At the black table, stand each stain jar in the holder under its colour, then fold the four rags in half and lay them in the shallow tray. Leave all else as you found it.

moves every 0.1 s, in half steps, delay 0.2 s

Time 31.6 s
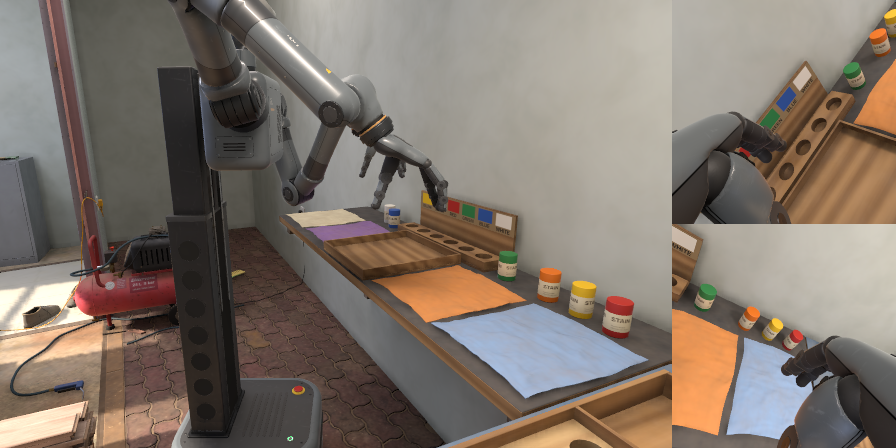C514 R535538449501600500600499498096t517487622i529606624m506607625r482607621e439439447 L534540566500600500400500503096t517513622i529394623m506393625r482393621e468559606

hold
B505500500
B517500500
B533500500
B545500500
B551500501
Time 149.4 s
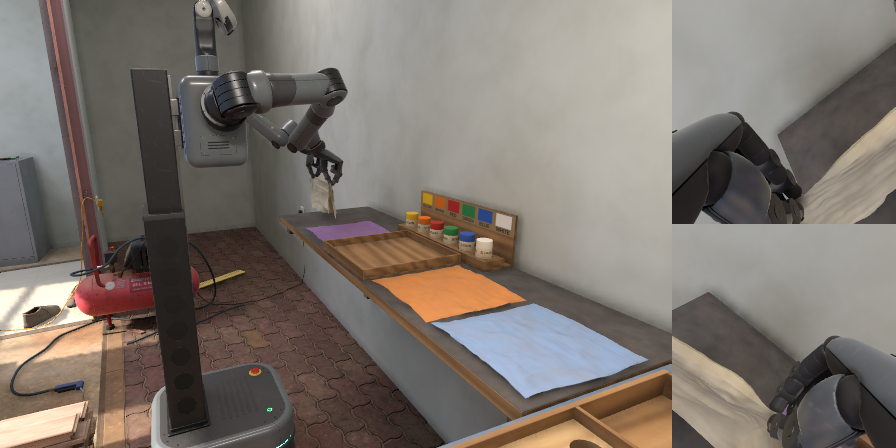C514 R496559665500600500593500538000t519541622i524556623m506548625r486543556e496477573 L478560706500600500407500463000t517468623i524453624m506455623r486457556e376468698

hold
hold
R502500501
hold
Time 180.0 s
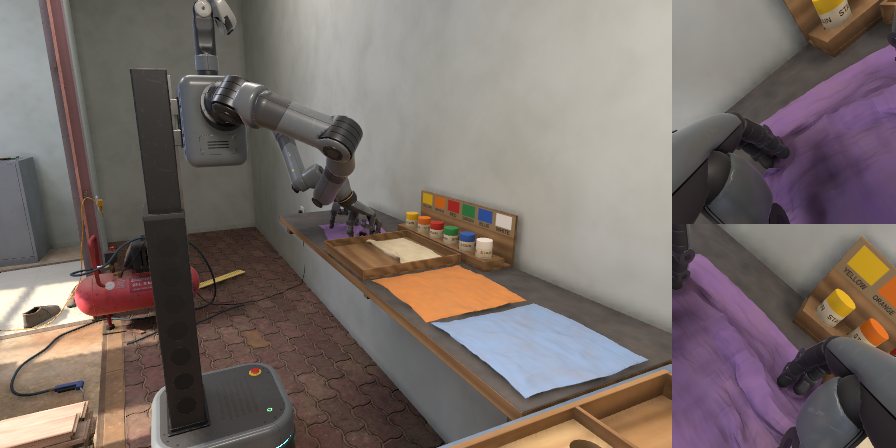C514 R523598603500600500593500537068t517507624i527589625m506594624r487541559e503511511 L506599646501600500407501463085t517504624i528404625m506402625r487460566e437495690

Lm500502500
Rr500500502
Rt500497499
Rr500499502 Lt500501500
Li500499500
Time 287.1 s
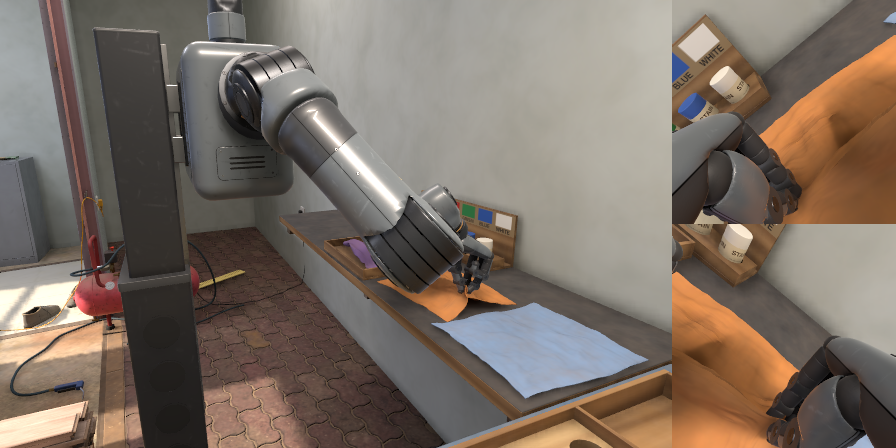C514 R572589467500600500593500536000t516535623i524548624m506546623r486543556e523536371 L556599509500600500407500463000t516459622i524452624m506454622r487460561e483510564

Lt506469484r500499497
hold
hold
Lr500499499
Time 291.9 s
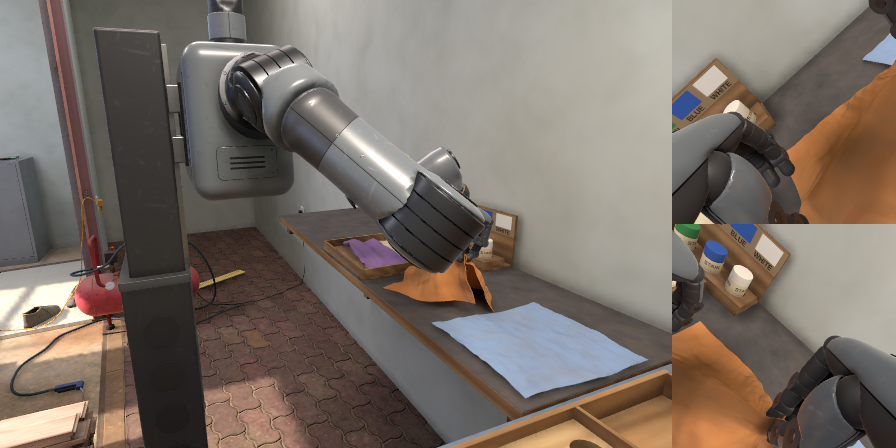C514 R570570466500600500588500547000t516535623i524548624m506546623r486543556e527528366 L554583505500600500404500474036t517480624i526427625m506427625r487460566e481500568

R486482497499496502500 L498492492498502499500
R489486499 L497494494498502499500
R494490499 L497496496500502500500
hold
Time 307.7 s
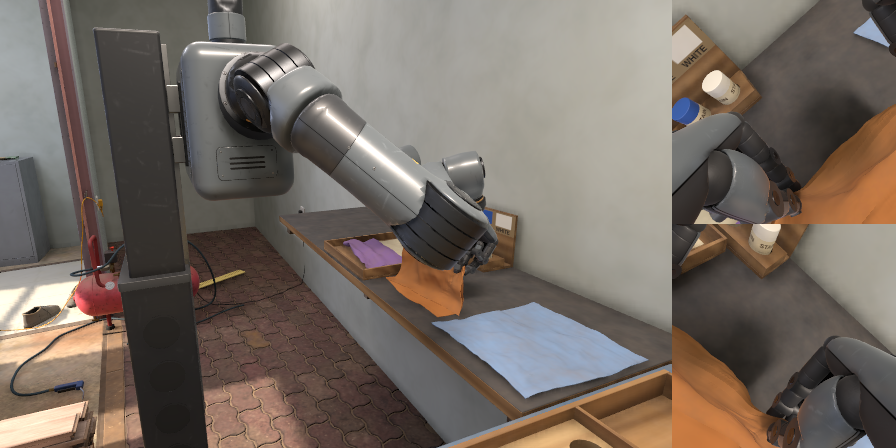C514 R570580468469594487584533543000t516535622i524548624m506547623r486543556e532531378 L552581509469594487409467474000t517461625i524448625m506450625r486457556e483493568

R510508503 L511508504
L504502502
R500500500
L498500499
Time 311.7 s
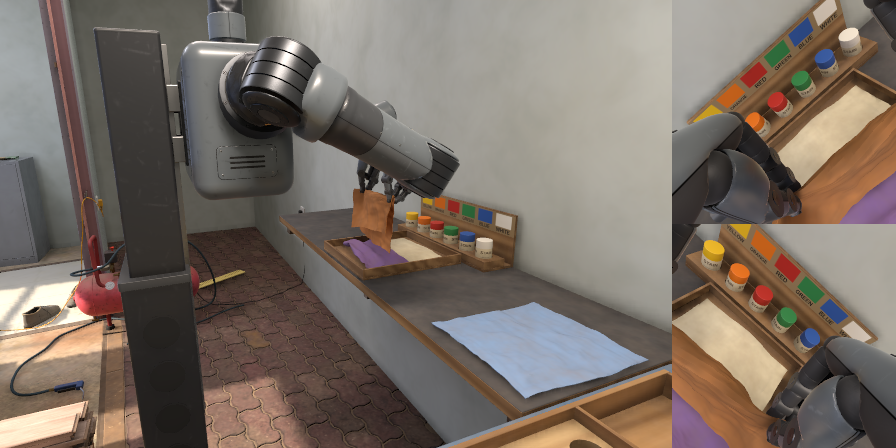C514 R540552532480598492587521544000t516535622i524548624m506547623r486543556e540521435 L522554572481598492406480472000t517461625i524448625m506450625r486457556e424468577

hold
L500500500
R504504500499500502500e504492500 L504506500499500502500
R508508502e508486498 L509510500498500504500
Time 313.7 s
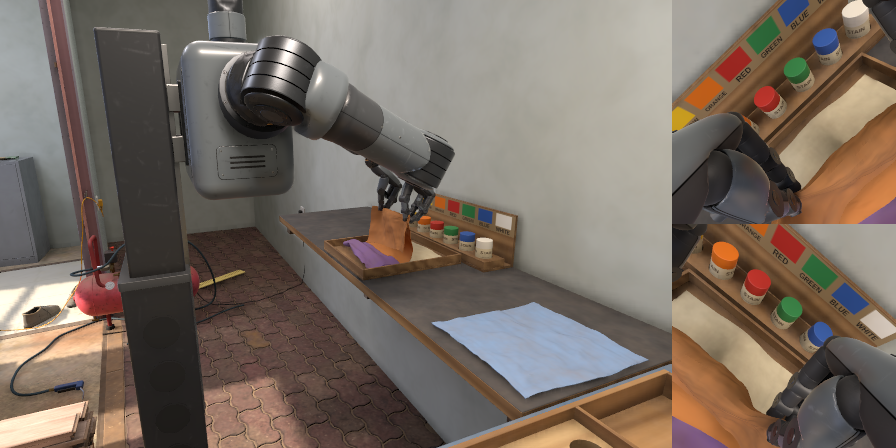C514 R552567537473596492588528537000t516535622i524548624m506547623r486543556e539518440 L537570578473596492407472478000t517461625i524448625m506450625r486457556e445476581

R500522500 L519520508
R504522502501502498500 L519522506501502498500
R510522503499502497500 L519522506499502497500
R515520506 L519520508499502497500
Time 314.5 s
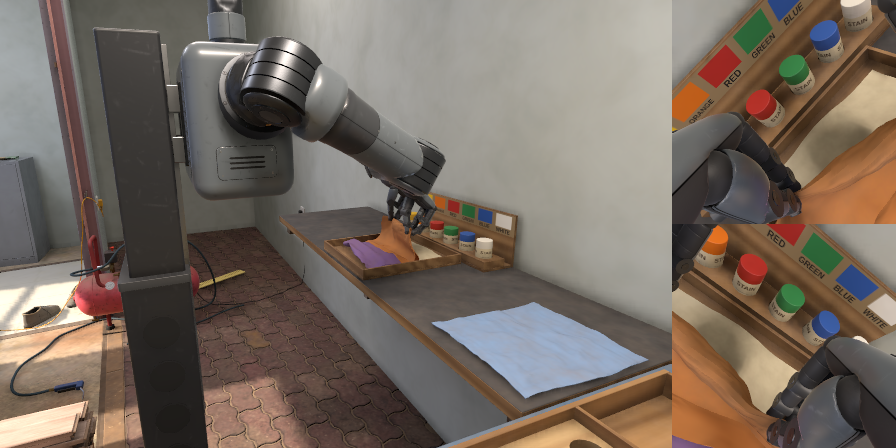C514 R555577539475597494591526531000t516535622i524548624m506547623r486543556e536521442 L546579581475597494405474485000t517461625i524448625m506450625r486457556e455482580

R518510505 L511510504
R511504504 L507506504501500498500
hold
R500500500
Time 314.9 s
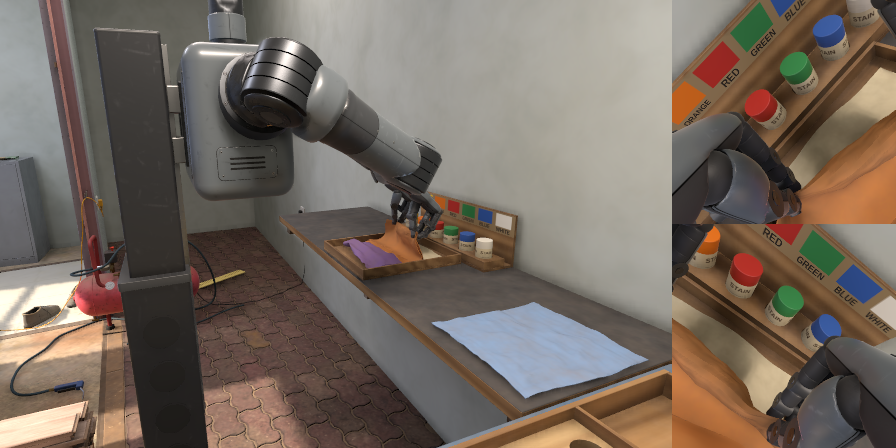C514 R559580541476597494592524531000t516535622i524548624m506547623r486543556e535521444 L549582583476597494404475485000t517461625i524448625m506450625r486457556e459485580

hold
R500500500
Re504492502
R496496500 L496496498
R490492497499502502500 L490492497499502502500
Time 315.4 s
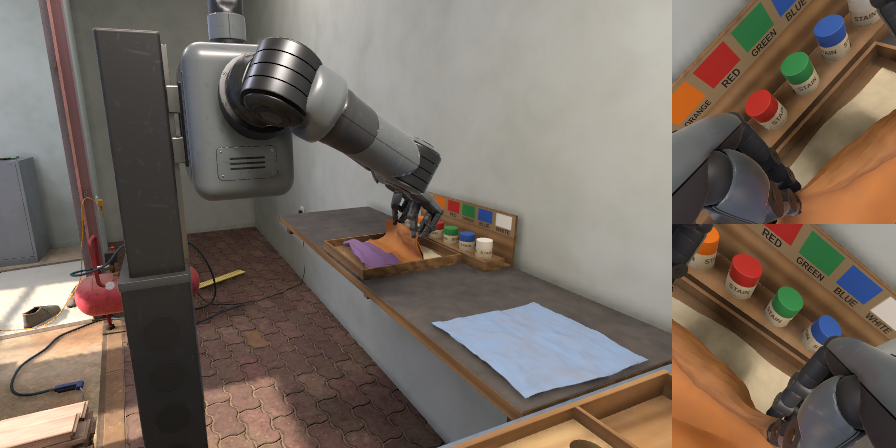C514 R559580541476597495592524531000t516535622i524548624m506547623r486543556e534520445 L549583583476597495404476485000t517461625i524448625m506450625r486457556e459485580

R484488496 L486486497
R480484496499502502500 L482482495499502502500
R478482495498502504500 L481482494498502504500
R478482495 L483482493498502504500
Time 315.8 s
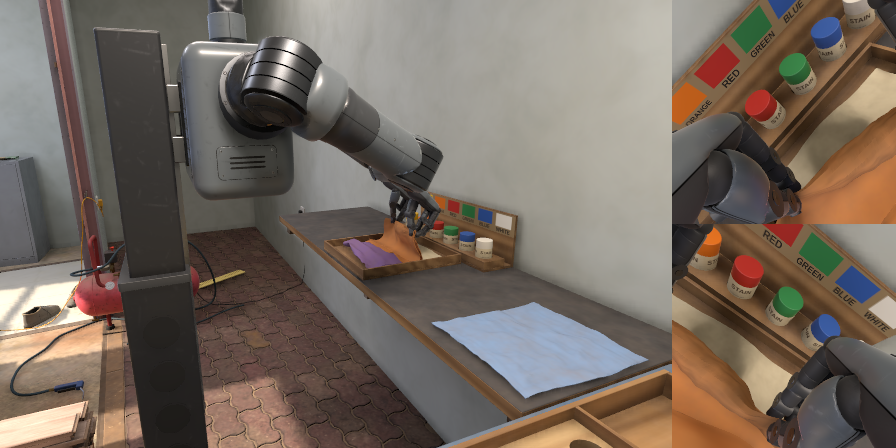C514 R557578540476597494592525530000t516535622i524548624m506547623r486543556e535519444 L547581582475597494404475486000t517461625i524448625m506450625r486457556e458484580

R479482493498502504500 L483482493498502504500
R481482492498502504500 L483482493498502504500
R481480494500502504500 L483480493500504504500
R479480493500504504500 L484480491
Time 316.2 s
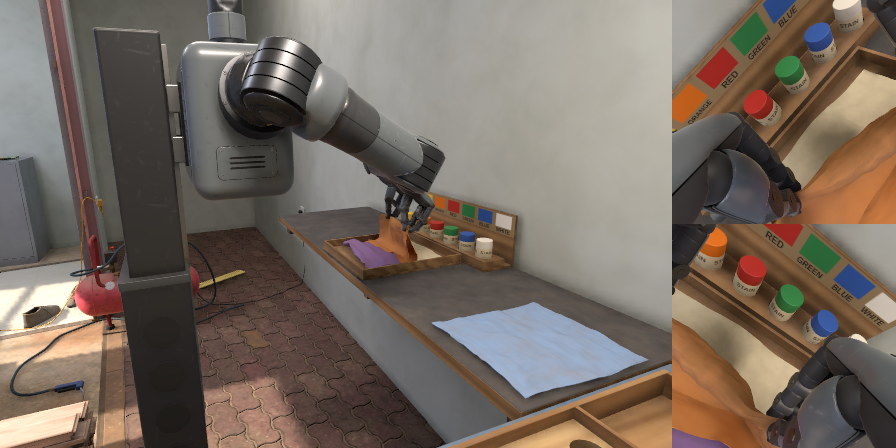C514 R552574539473596494592528529000t516535622i524548624m506547623r486543556e536520443 L543577581473596494405472488000t517461625i524448625m506450625r486457556e454481580

R478486490498504504500 L483482493499504502500
R475490491498504504500 L483486493498506504500
R474496493499504502500 L487490495500506504500
R476502494500506500500 L491496495501506503500
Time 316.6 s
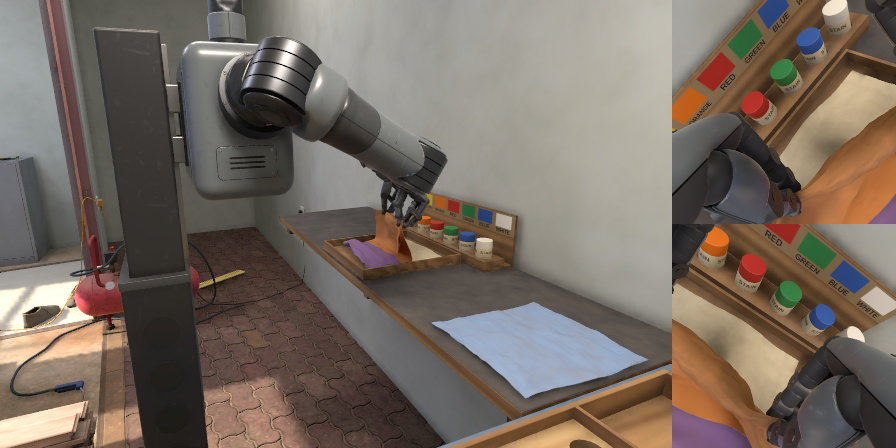C514 R547571537470595494592530526000t516535622i524548624m506547623r486543556e536520442 L539573579471595494405470491000t517461625i524448625m506450625r486457556e450478581

R489508496 L503506499500504500500
R502512501500502500500 L511516504
R513518505 L517520507
R519520508 L519520508501500498500
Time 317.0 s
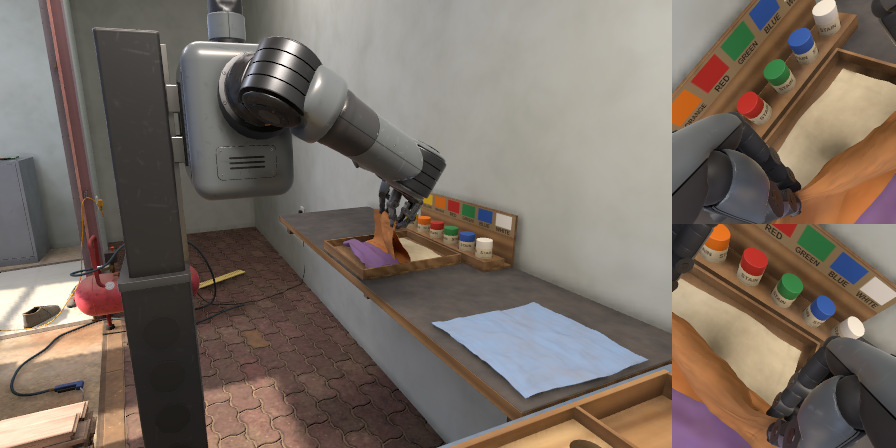C514 R544571536470595495592530523000t516535622i524548624m506547623r486543556e536522441 L538573579469595495405469495000t517461625i524448625m506450625r486457556e450478581

R519520508501500498500 L517518507
R517518507502500496500 L515518506500498496500
R518518505500498496500 L516518504500498496500
R519520506500498496500 L515518506500498496500
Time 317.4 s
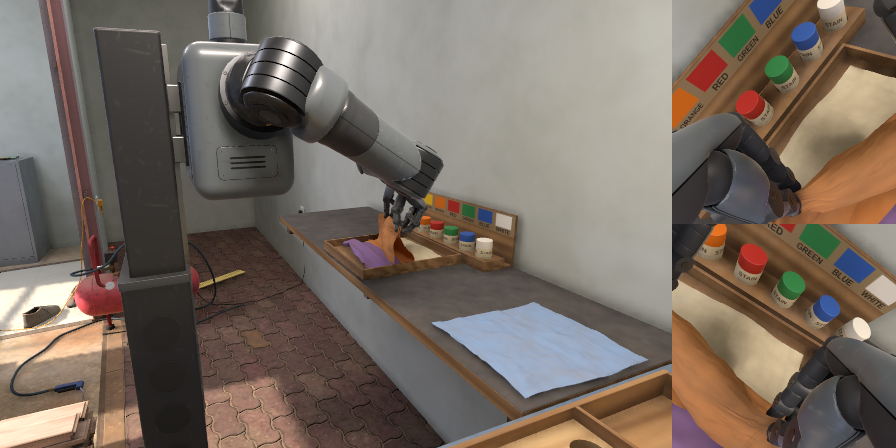C514 R547576538470595495593530523000t516535622i524548624m506547623r486543556e535522442 L542577580470595495405470495000t517461625i524448625m506450625r486457556e454481581

R521520507502498496500 L517518507500498496500
R519518508502498496500 L517518507502498496500
R513512505 L511512506502500496500
R508508502501500498500 L505508503
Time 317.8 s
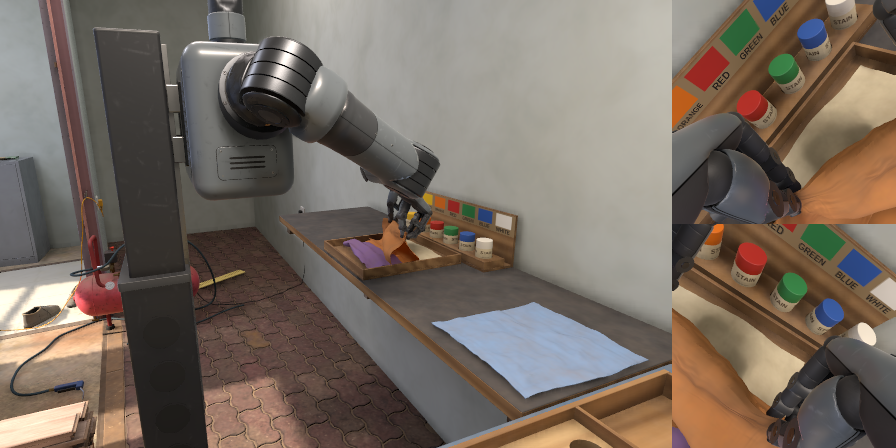C514 R552580540473596495593527524000t516535622i524548624m506547623r486543556e534522444 L546581582473596495404473493000t517461625i524448625m506450625r486457556e457484580

L504502502
hold
hold
hold
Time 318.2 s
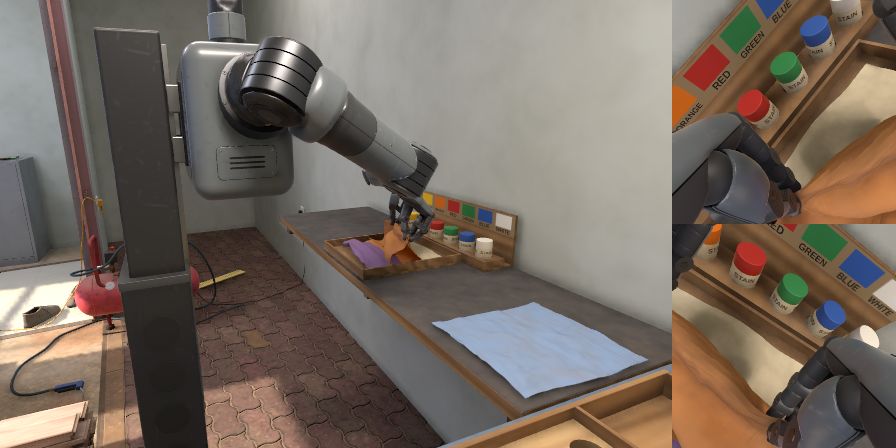C514 R553582540474597496593526525000t516535622i524548624m506547623r486543556e533522445 L547583582475597495404474493000t517461625i524448625m506450625r486457556e458485580

R504502500 L502502501501500498500
R508504502499500502500 L504506502500500496500
R510508503498500504500 L506510501501500494500e505502498
R513510505500500504500 L511510501501500494500
R516510504500500504500 L512510502502500492500
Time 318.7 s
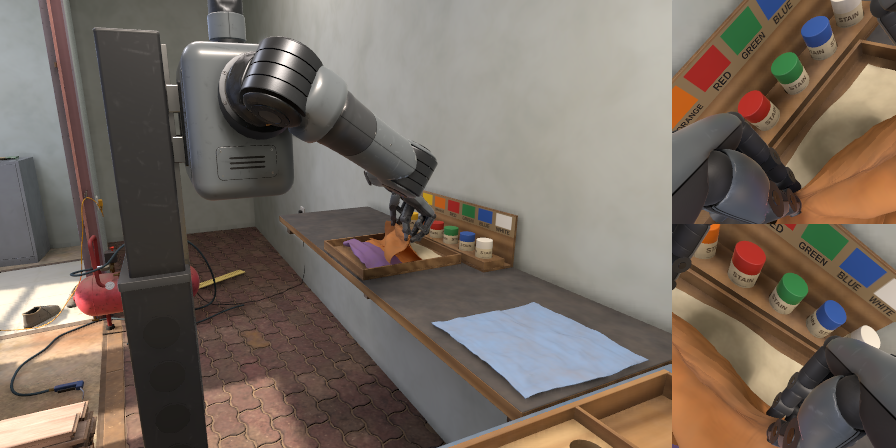C514 R555582540473596495593527524000t516535622i524548624m506547623r486543556e533522445 L548584583477597496403476493000t517461625i524448625m506450625r486457556e458486580

R517512502499500506500 L510512503502498492500
R516512504499500506500 L509512505502498492500
R513510505500500504500 L509512505502500492500
R511506504501500503500e502488508 L507508504501500494500
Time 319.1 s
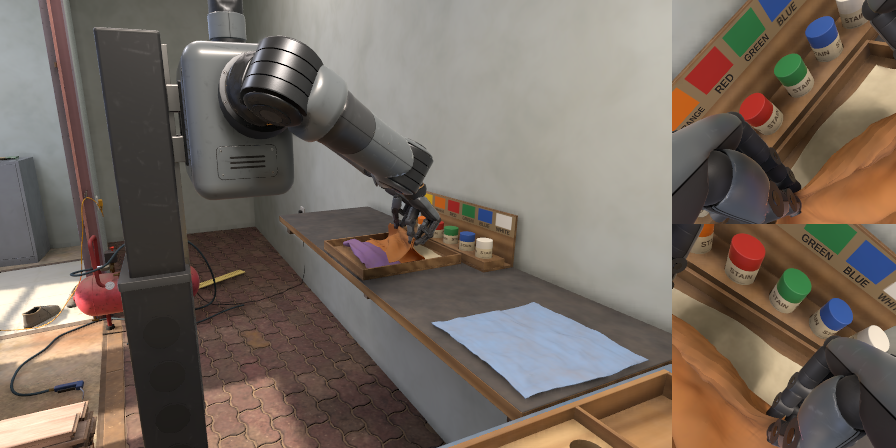C514 R558585541469595494592531524000t516535622i524548624m506547623r486543556e531521448 L551586583482598497402482492000t517461625i524448625m506450625r486457556e459487580

R508504502501500503500e505486507 L504504500500500496500
Re503492504 L503502499
hold
hold
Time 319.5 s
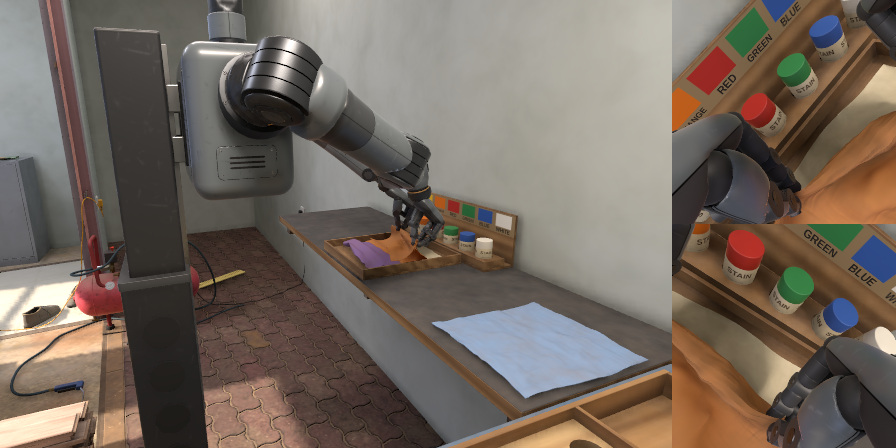C514 R560587542467594494591534524000t516535622i524548624m506547623r486543556e531519450 L552588584486599498401486492000t517461625i524448625m506450625r486457556e459489579

hold
R500502500500500496500 L500500500499500497500
R500504500500500491500 L502502501501500494500
R502504501503500486500 L504506502503500490500
R502506501504500480500 L504508502501500489500
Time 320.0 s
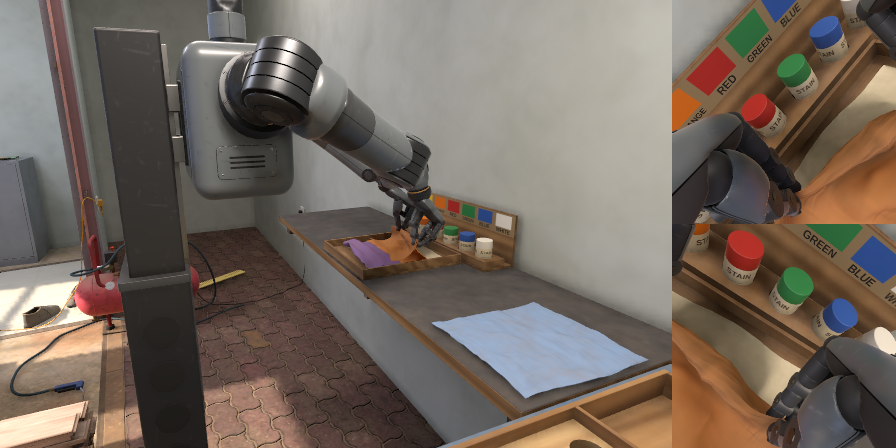C514 R560587542468595494591532524000t516535622i524548624m506547623r486543556e531519450 L553588584487599497401487492000t517461625i524448625m506450625r486457556e459489580

R502508501503500479500 L502508501502500488500
R503508499503500479500 L504508502502500488500
R502508501504500480500 L504510502502500488500
R502508501504500480500 L504508502502500488500
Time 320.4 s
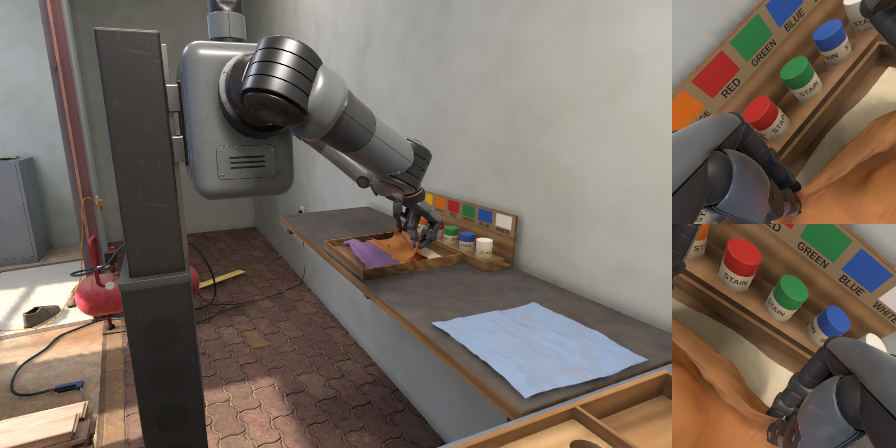C514 R561588542481598496595519525000t516535622i524548624m506546623r486543556e531520449 L554590584495600499400495492000t517461625i524448625m506451625r486457556e456492580

R502508501505500478500 L503508504502500488500
R502508501505500478500 L503508504502500488500
R502508501504500480500 L504510502500500487500
R502508501503500481500 L504510502500500487500
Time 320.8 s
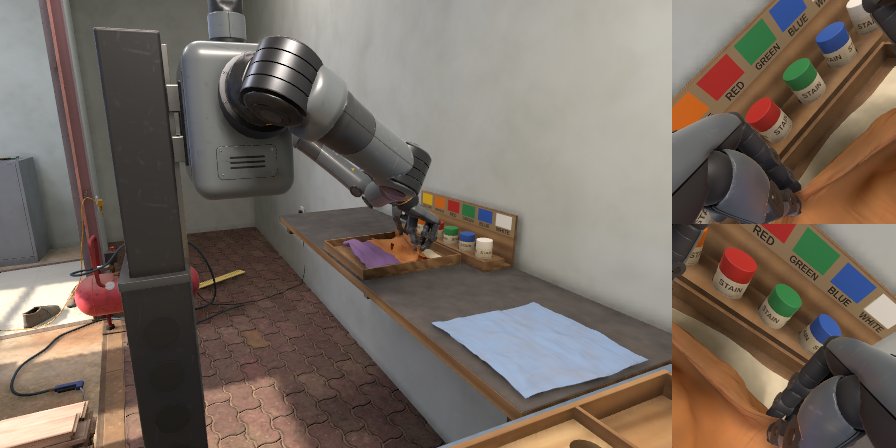C514 R562590543497600499597503525000t516535623i524548624m506546623r486543556e531523447 L555592585504600501400504492000t517461625i524448625m506451625r486457556e453498580

R502508501501500485500e498500504 L501508503502500492500
R502504501501500489500 L499504502503500495500
hold
hold
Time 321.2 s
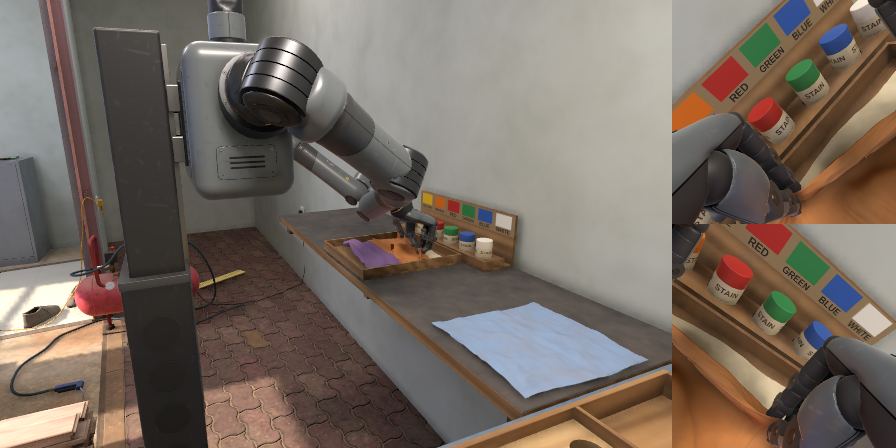C514 R563592543511599502596489525000t516535623i524548624m506546623r486543556e530524447 L556594585512599502401512492000t517462625i524448625m506451625r486457556e448505579

hold
hold
Rt505529487i499485492m500490493r500500501 Lt502478492i499511496m500508496r500500501
Rt503515495i500498498m500501498r500499505 Lt501491496i500501499m500498498r500501504
Rt501499500i501512500m500515501r500498508 Lt500506498i501489500m500487499r500503507
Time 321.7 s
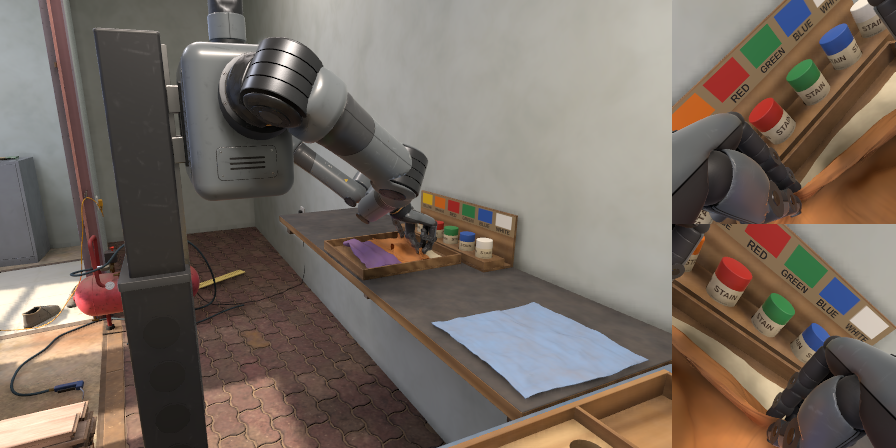C514 R563592543513599502596486525000t516535623i524548624m506546623r486543556e530524447 L556594586514599503401514492000t517462625i524448625m506451625r486457556e447506579

Rt501492501i502516500m500517501r500500507 Lt500511499i501487500m500484500r500501506
Rt500489502i501515500m500518502r500500506 Lt500513499i501485499m500484500r500500506
Rm500510501r500499504 Lt500509500i501491499m500492501r500500504
Rt500497501m500503501 Lt500503500m500498500
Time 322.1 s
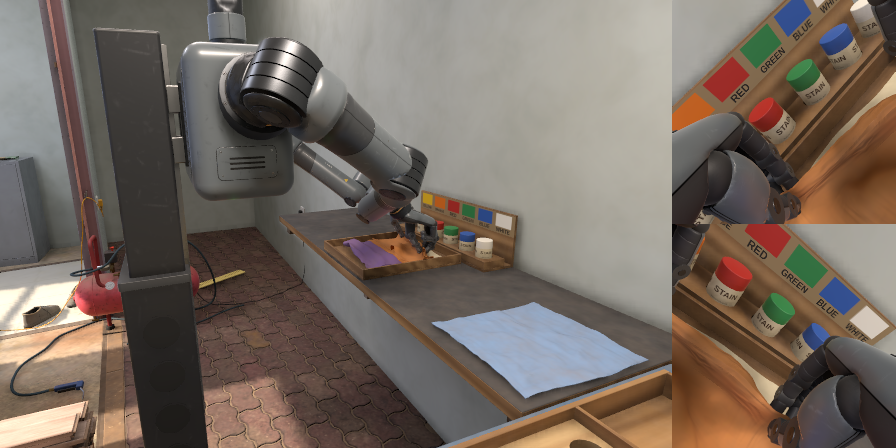C514 R563592543513599502596487525005t517535622i524557624m506558623r487541563e530524447 L556594586514599503401514492007t517465623i524442625m506441624r487460562e447506579

Ri500501500
Lm500501500
Ri500499500 Li500501500
hold
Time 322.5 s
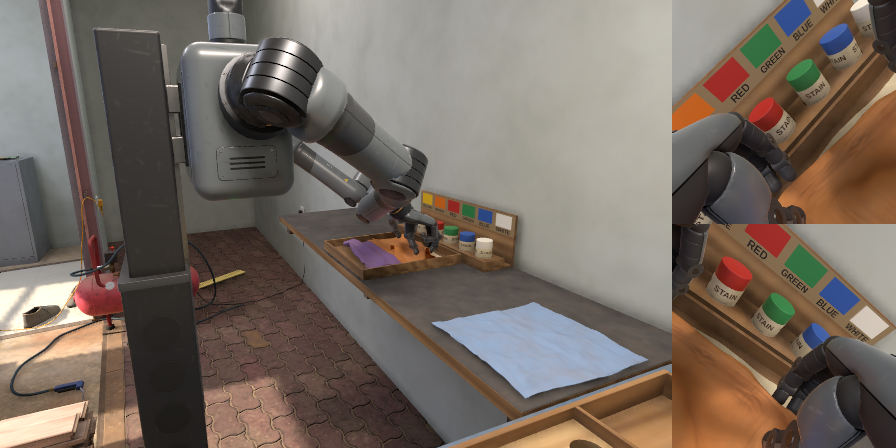C514 R563592543513599502596487525023t517527624i525567624m506567625r487540567e530524447 L556594586514599503401514492023t517473623i525433624m506433624r487460566e447506579

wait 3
R498494499t500495500i500505501m500505500 L500494500t500506500i501493500m500494500
R498488499t500489500i501511501m500510500 L501486498t500511500i501488500m500488500
R501480498501500498500t500484500i501516500m500515500 L501478498t500516500i502484500m500484500
R498474499m500513500 L498472499
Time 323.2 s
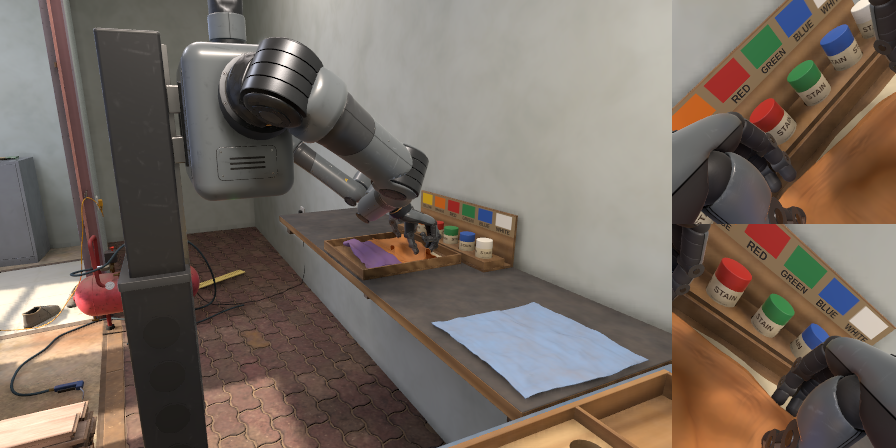C514 R563591543513599502596487525026t517525624i525568625m506568625r487540567e530524447 L556593586514599503401514492028t517475623i526431625m506431624r487460566e447506579

R496470498500500500500 L498470499
R496470498 L499470497499500502500e502466505
R497470496498498504500 L497470496498498504500e506460506
R497472496499496506500 L497470496497496505500e504462505
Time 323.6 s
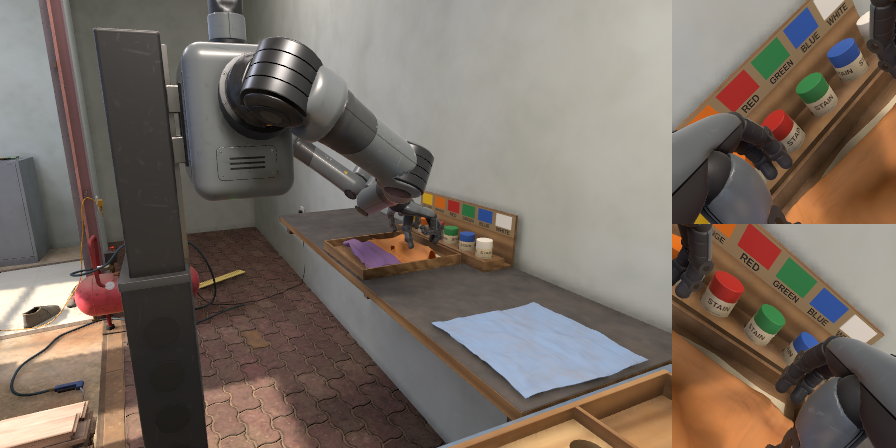C514 R563585543514599503596486525054t517512624i527582625m506583625r487540567e532523446 L556587585513599503401514492055t517489623i527418624m506417624r487460566e446502580

R498472495498496508500 L496472495498496508500e503468504
R496472495498496508500 L494470494498496508500e501466503
R494472494498496508500 L491472491498496508500
R493472492499496506500 L490472492499496506500
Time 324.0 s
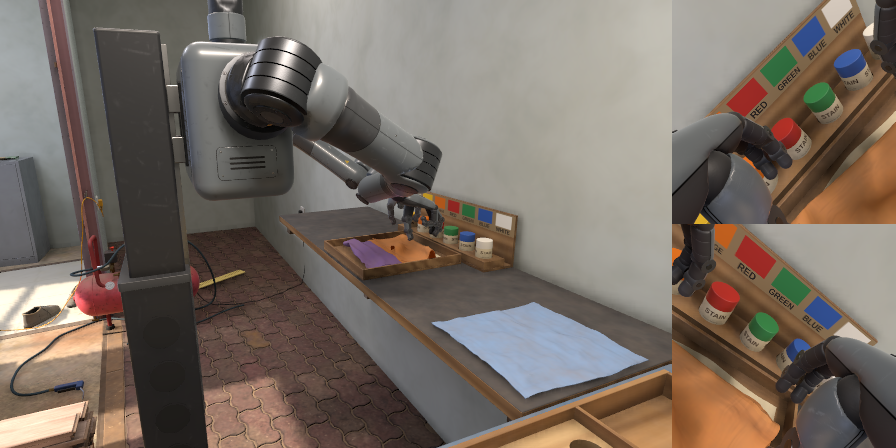C514 R562579542509600502596491528055t517511624i527583625m506583625r487540567e535520444 L555581585509600501401509489056t516490623i527417624m506417624r487460566e447494581

R493474492499496506500 L489474492499498506500
R494474490499496506500 L489474492499498506500
R492476489499496506500 L488476489499496506500
R492476489499498506500 L485478490499496506500
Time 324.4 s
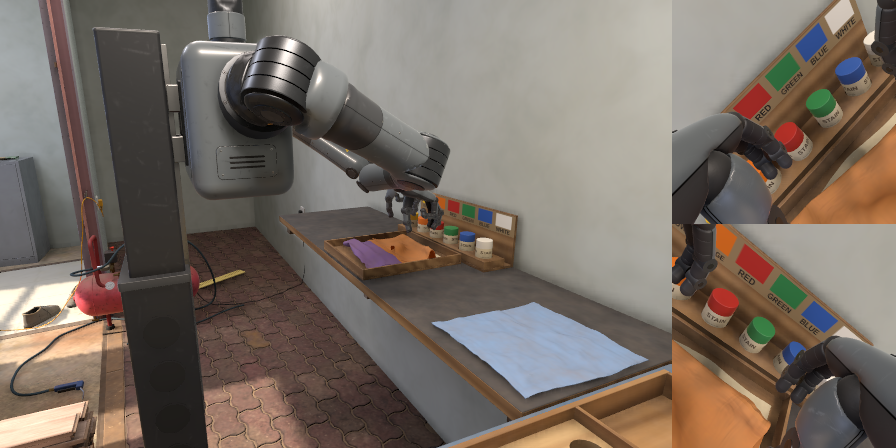C514 R560573541504600501595496531055t517511624i527583625m506583625r487540567e538518441 L552575583504600500401504486056t516490623i527417624m506417624r487460566e446488582

R490476490496498507500 L486476488499496506500
R492476489496496507500 L485478490498496508500
R492478489499496506500 L483478489
R491480488499498506500 L483482489499498506500
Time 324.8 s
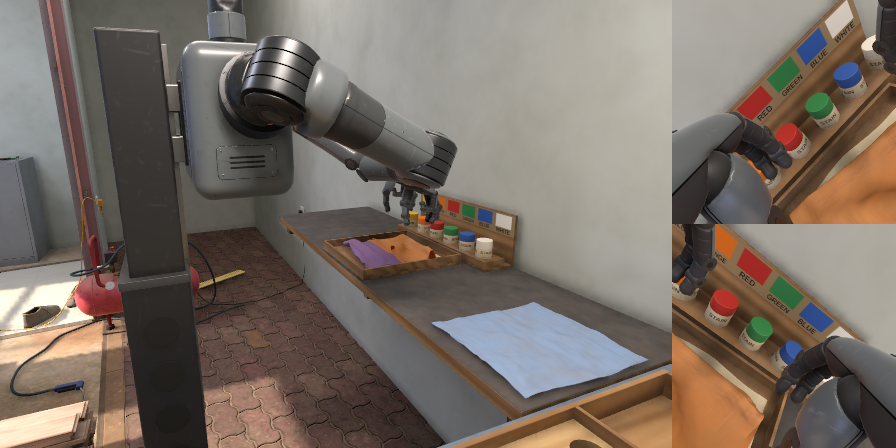C514 R558568538499600500594501533055t517511624i527583625m506583625r487540567e540517438 L549570581499600500401499483056t516490623i527417624m506417624r487460566e444484582

R494484490e509490491 L489484492
R497490494499498502500 L492490493498498504500
hold
hold
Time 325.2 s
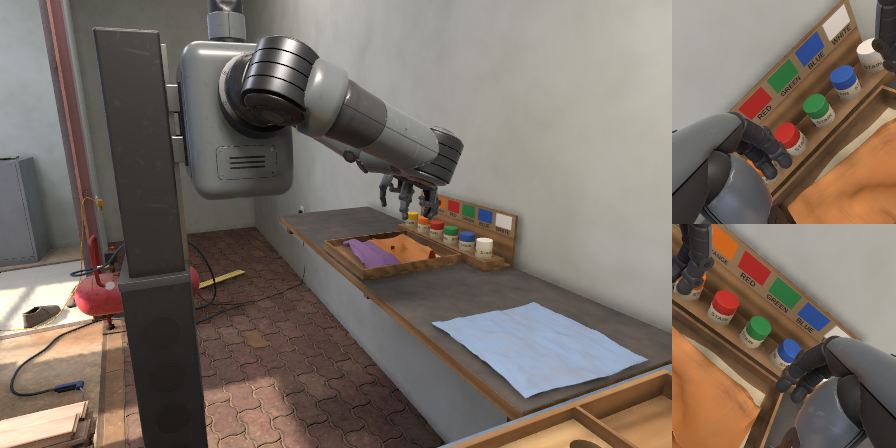C514 R557564536496600499594504535055t517511624i527583625m506583625r487540567e542516436 L546566579496600499402496482056t516490623i527417624m506417624r487460566e442480582

R500500500
hold
R499500497 L500498496
R503500481 L503498481
R509500464 L508500465501498498500
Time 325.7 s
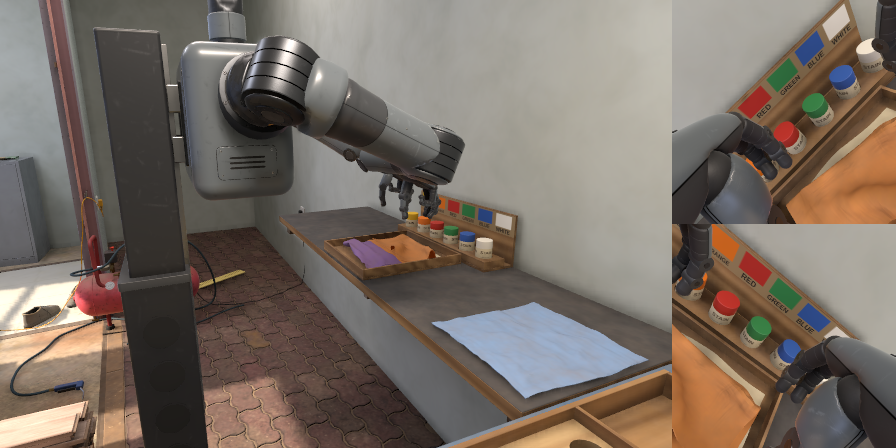C514 R557563536496600499594504535055t517511624i527583625m506583625r487540567e542515436 L546566578495600498402495481056t516490623i527417624m506417624r487460566e442480582

R516500442500498500500 L511500442
R521500425 L514500424501498498500
R522500418501498498500e520502418 L517500416501496498500
R522500418e516498417 L516500417
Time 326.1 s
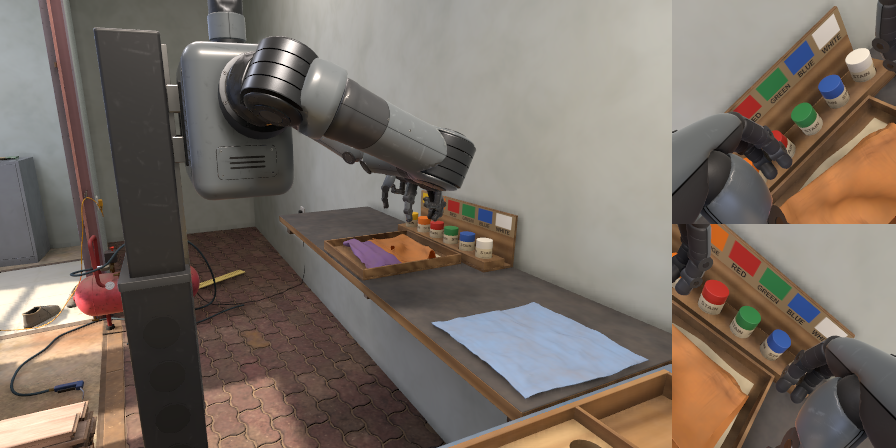C514 R559564526496600499593504536055t517511624i527583625m506583625r487540567e545516428 L547566569496600499402496480056t516490623i527417624m506417624r487460566e443482582

R521502420500498500500e508498418 L516500420501498498500
R523502421500498500500e504496418 L516500420501496498500
R523502421500498500500e500494420 L516502420501496498500e544520494
R524502419498498499500e497490418 L519500419
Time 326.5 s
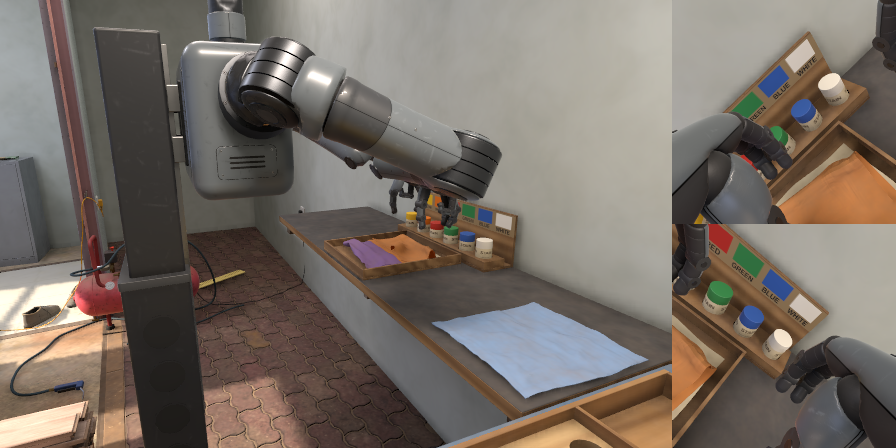C514 R564564508497600500593503537055t517511624i527583625m506583625r487540567e548517410 L551566551497600500403497478056t516490623i527417624m506417624r487460566e449486581

R524500419e492486418 L520500418499498497500
R524500422501498498500e487484420 L519500419499496497500
R524502422e482480420 L519500419501496498500
R524502422500498500500 L521500420501496498500
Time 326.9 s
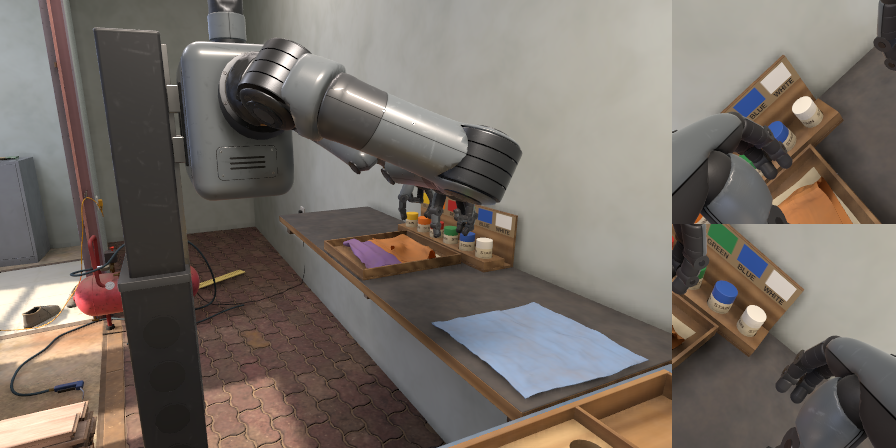C514 R569564491499600500592501538055t517511624i527583625m506583625r487540567e547515392 L555566533499600500403499475056t516490623i527417624m506417624r487460566e459491579

R525502420 L521500420
R527504421 L523502421500498500500
R527504421 L523502421500498500500e561520463
R527506421 L523504421500498500500e562518457
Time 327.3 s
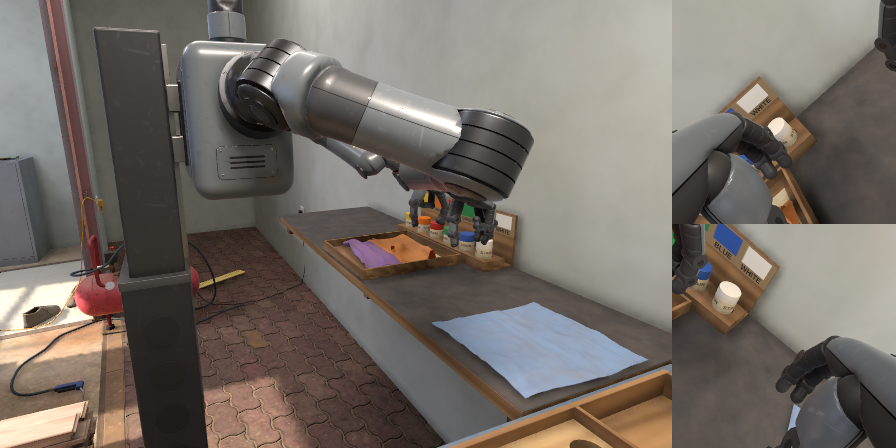C514 R575564473499600500592501540055t517511624i527583625m506583625r487540567e543510374 L560566516500600501404500473056t516490623i527417624m506417624r487460566e472497574

R526506423 L523508421e556520456
R526508423500502500500 L523510421500498500500e555522450
R526510423 L522510423e552522446
R527510421 L523510424498498499500e550518443
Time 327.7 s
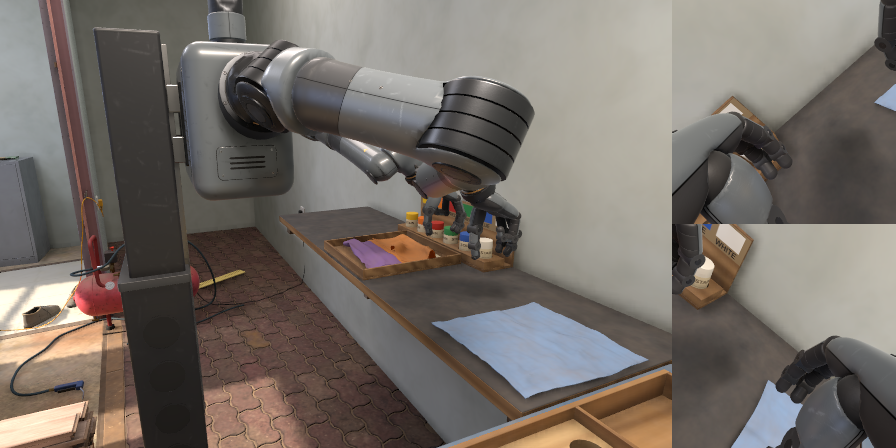C514 R581566456499600500592501540055t517511624i527583625m506583625r487540567e536503361 L565567499500600501404500472056t516490623i527417624m506417624r487460566e485502565

R527514421 L524514422
R526516423 L523516424500498500500
R528518424 L523518424500498500500
R528518424500502500500 L523518424
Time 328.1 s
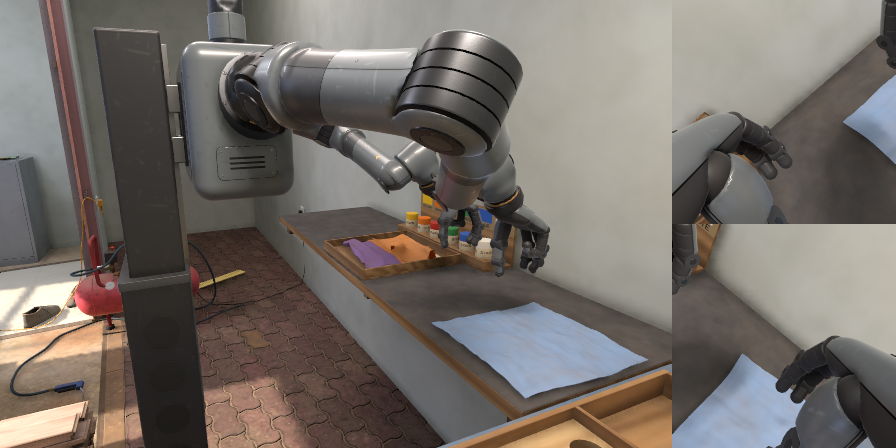C514 R587568439499600500592501539055t517511624i527583625m506583625r487540567e528494351 L570570482500600501405500470056t516490623i527417624m506417624r487460566e496507552

R527522426 L524522427498498499500e532510429
R528528429 L525526429
R528536433500502500500 L524536436500496500500
R525546438 L523548442500494500500
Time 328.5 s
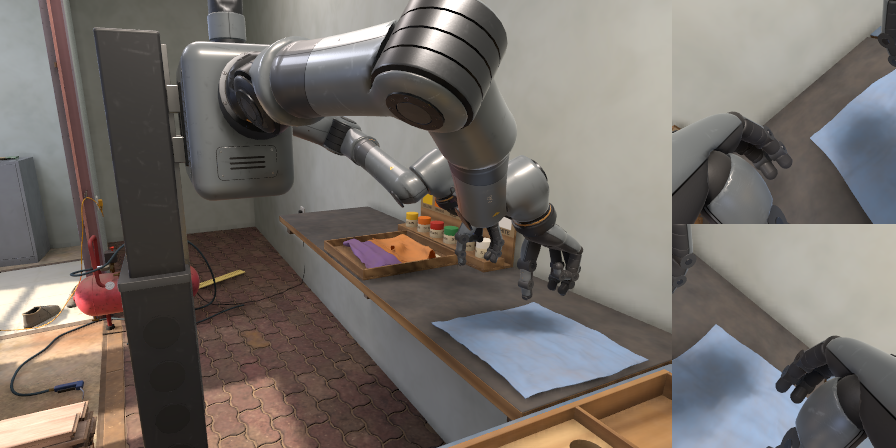C514 R593573422499600500592501539055t517511624i527583625m506583625r487540567e522488346 L576575465500600500405500469056t516490623i527417624m506417624r487460566e504510536

R522558451501502498500e504520502 L521560452500494500500
R518566462 L517564464498494499500
R515550476500502500500 L512552477
R508532486 L508532489501498498500e501502469
